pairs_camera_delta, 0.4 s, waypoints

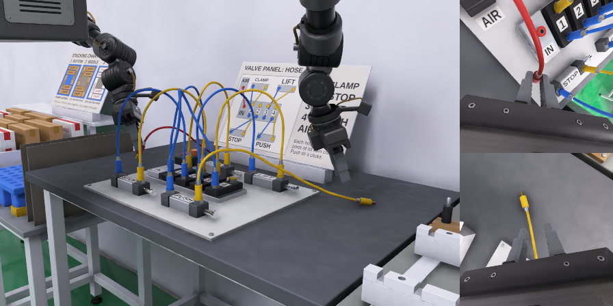R 250 45 964, 34 89 31, 6 31 -95, 30. L -252 -17 1200, 30 95 -10, -3 -9 -100, 15. Camera 345, 1 -97 -23

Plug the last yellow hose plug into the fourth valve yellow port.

R: position x=+37 y=+8 z=+27 rotation rx=-3.1 ry=-2.8 rz=-11.7 | L: position x=+62 y=-6 z=-8 rotation rx=+9.7 ry=+17.2 rz=-18.1 grip=-14
